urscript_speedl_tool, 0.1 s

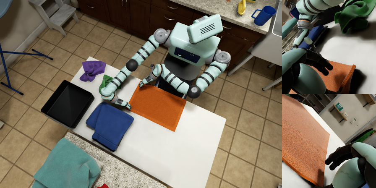R -95 1187 368, 33 93 -18, 81 -37 -45, 44, tips 13 10 104, 18 68 104, 3 66 105. L 34 1167 550, -18 98 -4, 80 17 58, 47, tips 13 -9 105, 18 -69 105, 4 -68 105. Base. Camera 2014, 1 93 37, 100 -1 0

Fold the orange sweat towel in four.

speedl(in_tool([-0.001, -0.023, -0.015, 0.18, -0.04, -0.02]), a=5) # right
rq_move(121) # right
set_thumb([-0.001, 0.019, 0.006]) # right
set_index([0.003, -0.010, -0.001]) # right
set_middle([0.000, 0.000, 0.000]) # right
speedl(in_tool([0.043, 0.008, -0.001, 0.06, 0.09, 0.16]), a=5) # left
rq_move(108) # left
set_thumb([0.000, 0.000, 0.000]) # left
set_index([-0.001, 0.014, -0.002]) # left
set_middle([0.000, 0.000, 0.000]) # left
set_base([0.000, 0.000, 0.00])
